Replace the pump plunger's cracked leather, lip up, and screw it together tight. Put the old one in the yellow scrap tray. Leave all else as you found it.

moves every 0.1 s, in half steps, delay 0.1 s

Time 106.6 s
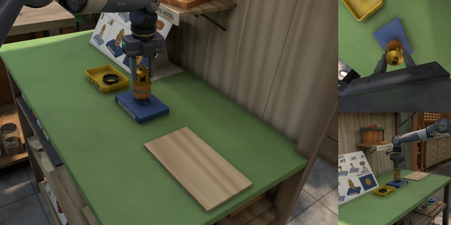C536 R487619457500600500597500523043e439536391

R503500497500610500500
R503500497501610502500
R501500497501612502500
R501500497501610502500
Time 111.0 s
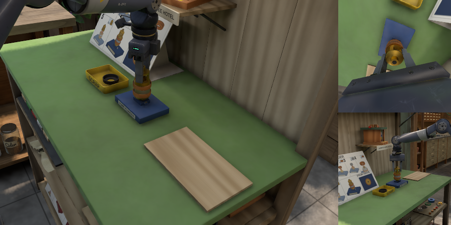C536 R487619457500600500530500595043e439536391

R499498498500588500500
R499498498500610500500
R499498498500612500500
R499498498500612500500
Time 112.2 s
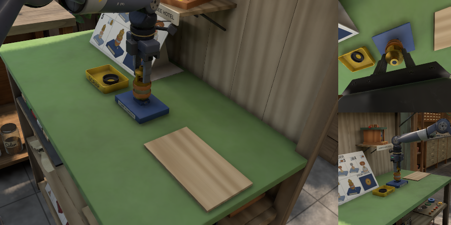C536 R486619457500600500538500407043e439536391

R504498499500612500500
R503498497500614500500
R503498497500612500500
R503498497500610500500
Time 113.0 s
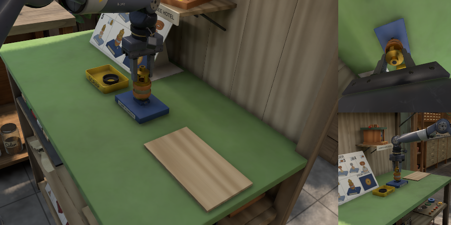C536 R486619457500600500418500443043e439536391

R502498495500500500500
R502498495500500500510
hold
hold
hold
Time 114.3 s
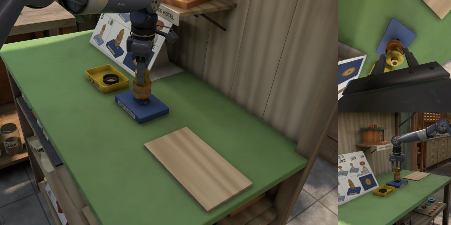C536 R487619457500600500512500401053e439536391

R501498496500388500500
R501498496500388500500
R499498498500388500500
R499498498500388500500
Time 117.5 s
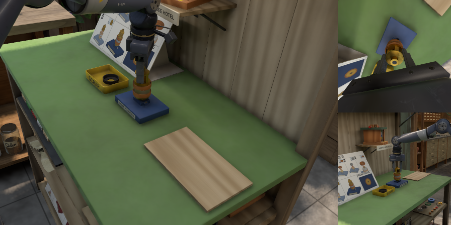C536 R487619457500600500466500406043e439536391

R503498497500604500500
R503498497500566500500
hold
hold
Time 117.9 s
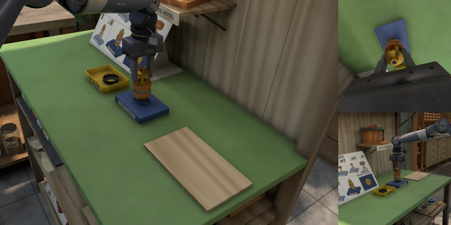C536 R487619457500600500418500443043e439536391

R502498495500500500500
hold
R502498495500500500510
hold
hold
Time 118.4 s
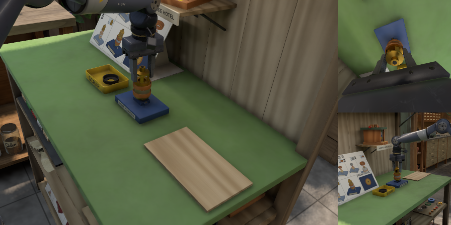C536 R487619457500600500418500443051e439536391

hold
R499498498500492500500
R499500498500452500500
R499500498500410500500
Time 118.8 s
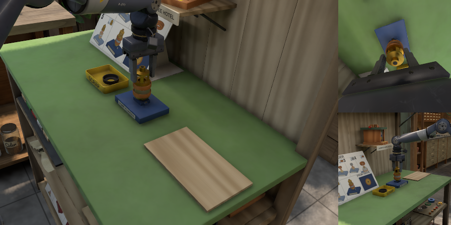C536 R487619457500600500427500431053e439536391

R499498498500392500500
R499498498500390500500
R499498498502388499500
R499498498502388499500
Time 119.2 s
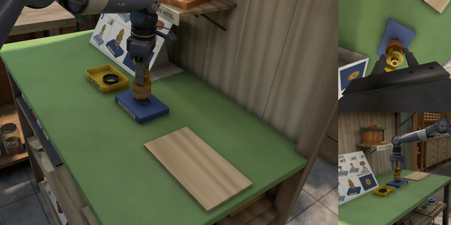C536 R487619457500600500501500400053e439536391

R499498498500388500500
R499498498500386500500
R499498498500388500500
R499498496500388500500
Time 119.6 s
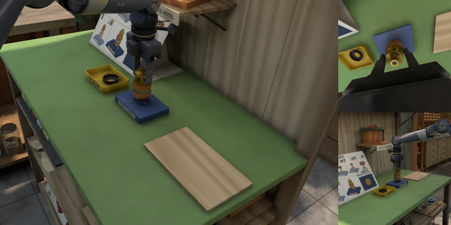C536 R487619457500600500576500435053e439536391

R499500498500388500500
R499498498502388499500
R499498498502388499500
R501498497499390498500
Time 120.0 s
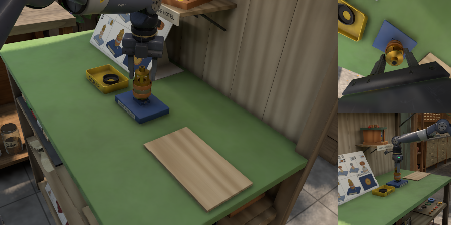C536 R487619457500600501599500514053e439536391

R501500497499388498500
R499498498500390500500
R499498496500390500500
R499498498502396499460
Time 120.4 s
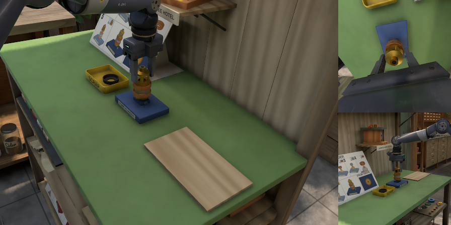C536 R487619457500600500564500576053e439536391

R499498498502434499460
R499498498500476500460
hold
hold
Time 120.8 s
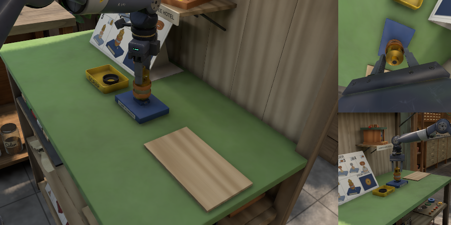C536 R487619457500600500529500596053e439536391

hold
R499498498500502500460
R499498498500502500490
R499498498500508500490
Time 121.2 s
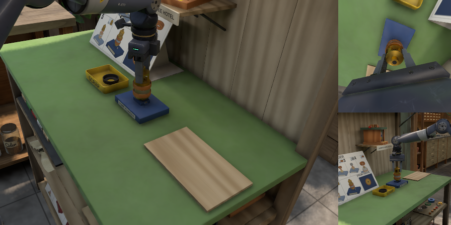C536 R487619457500600500530500595043e439536391

R499498498500546500490
R499498498500588500500
R499498498500608500500
R499498498500612500500
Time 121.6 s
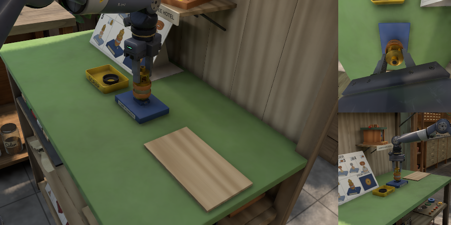C536 R487619457500600500575500566043e439536391

R501498497500612500500
R501498497500612500500
R501498497500612500500
R501498497501610502500
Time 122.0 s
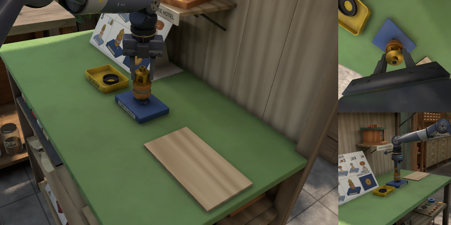C536 R487619457500600500600500497043e439536391

R501498497501610502500
R502498499501612502500
R502498499501614502500
R501498497501614502500
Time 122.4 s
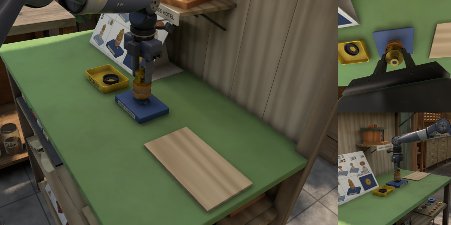C536 R487619457500600500556500417043e439536391

R501498497501612502500
R503498497501612502500
R503498497500612500500
R503498497500612500500
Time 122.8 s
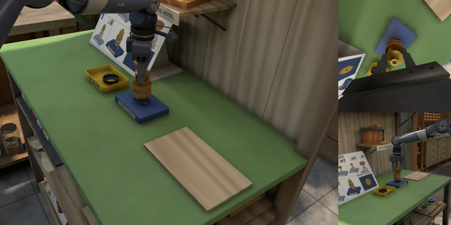C536 R486619457500600500476500403043e439536392

R503498497500612500500
R503498497500604500500
R502498495500566500500
hold
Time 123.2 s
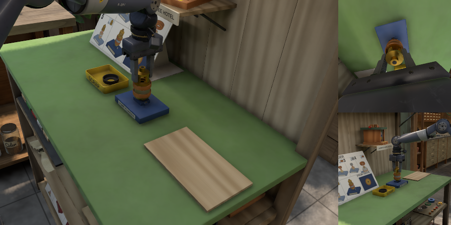C536 R487620457500600500419500441043e439536391

R502498495
R502498495500500500500
R502498495500500500510
hold
hold
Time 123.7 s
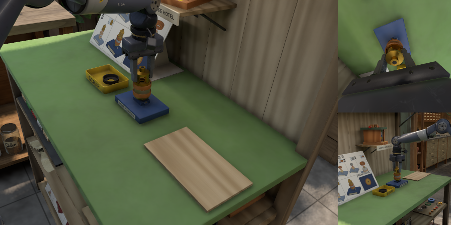C536 R487620457500600500418500443046e439536391

hold
R499498498500492500500
R499498498500452500500
R499500498500410500500
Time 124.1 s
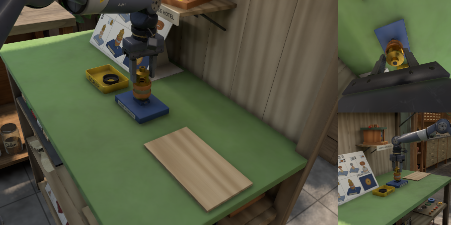C536 R487619457500600500422500437053e439536391

R499500498500392500500
R499498498502390499500
R499498498502388499500
R499498498500388500500
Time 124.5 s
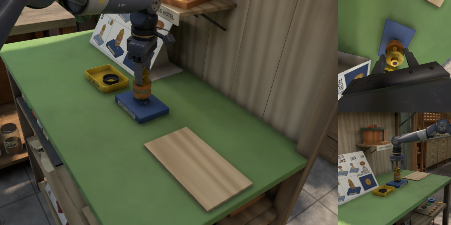C536 R487620457500600500491501400053e439536391

R499498498500390500500
R499498498500388500500
R501498496500388500500
R499500498502390499500
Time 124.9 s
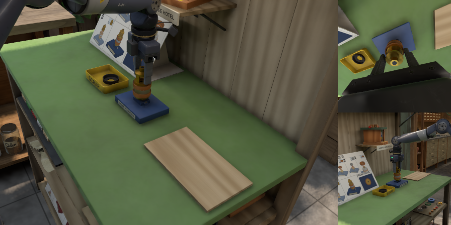C536 R487619457500600500569500427053e439536391

R499498498502388499500
R499498498499388498500
R499498498499388498500
R499498498500388500500
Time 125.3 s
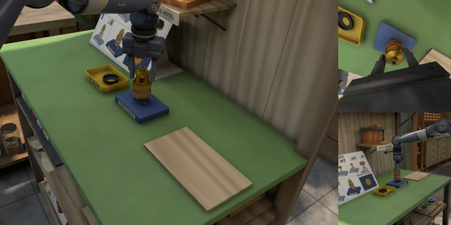C536 R487620457500600500600500503053e439536391

R499498498500390500500
R501500497500390500500
R499498498502388499500
R499498496502396499460
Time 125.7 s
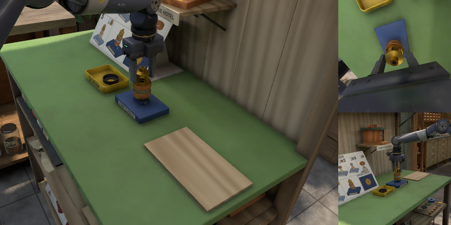C536 R487620457500600500565500576053e439536391

R499498496500434500460
R499498498500478500460
R499498498500496500460
R499498498500508500490
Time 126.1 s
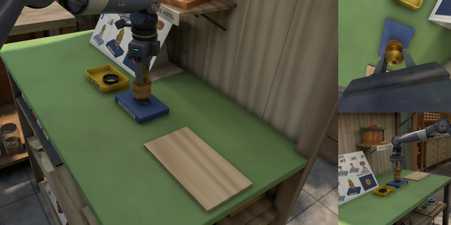C536 R487620457500600500530500596043e439536391

R499498498500548500490
R499498498500590500490
R499498498500608500500
R499498498500610500500
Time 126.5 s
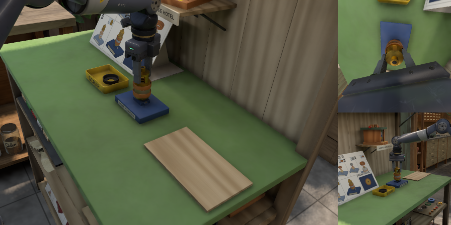C536 R487620457500600500560500580043e439536391

R499498498500612500500
R499498498500612500500
R501498497500612500500
R502498499501612502500
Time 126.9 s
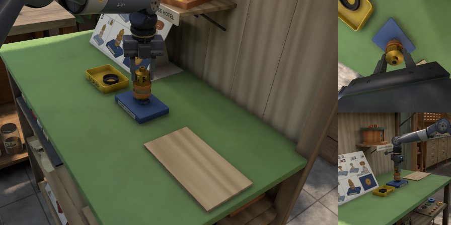C536 R487620457501600500600499497043e439536391

R502498499501612502500
R502498499501612502500
R502498499501612502500
R502498499501610502500
